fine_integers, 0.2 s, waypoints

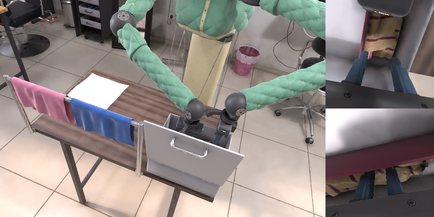R 660 326 798, -7 -2 -100, 28 -96 0, 19. L 619 444 873, 3 -10 -99, -96 -28 0, 40. Camera 1330 587 1653, -62 -38 -69, -60 80 10
66002,32639,79826,30986,4406,-1102,1931,61903,44364,87320,24607,-18442,1349,4000

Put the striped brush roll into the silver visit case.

66037,32660,79814,30990,4399,-1064,1776,61907,44377,87308,24622,-18454,1341,4000
